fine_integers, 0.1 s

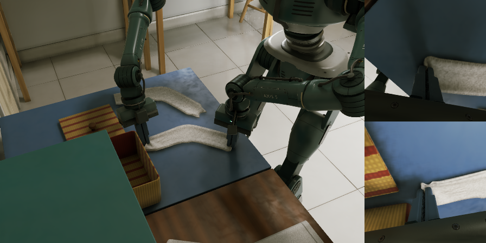R 560 -133 16, 5 31 -95, -97 25 3, 2. L 376 56 14, 1 -3 -100, 33 -94 4, 3. Base. Camera 1057 572 865, -50 -54 -67, -72 69 -1
56002,-13348,1628,-17626,22884,3148,234,37615,5640,1389,30617,5266,78,272,0,0,0

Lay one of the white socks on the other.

55727,-13353,1529,-17649,22939,3191,0,37623,5504,1387,30639,5286,57,533,-5,0,-1
